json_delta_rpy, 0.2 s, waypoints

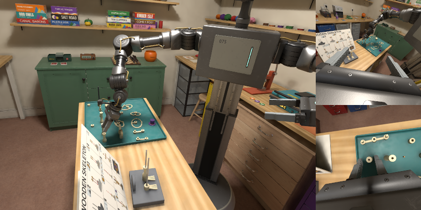R 485 -548 101, 37 -28 -89, -61 -79 0, 35. L 526 183 467, -13 -95 -28, -99 13 0, 110. Base. Camera 1179 77 726, -81 -36 -45, -44 89 8

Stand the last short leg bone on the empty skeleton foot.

{"right": {"position": {"x": 0.1, "y": -0.1, "z": -25.2}, "rotation": {"roll": 0.0, "pitch": -0.1, "yaw": 0.5}}, "left": {"position": {"x": 0.0, "y": -0.1, "z": 0.0}}, "base": {"forward": 0.0, "left": -0.1, "turn_left": 0.0}}
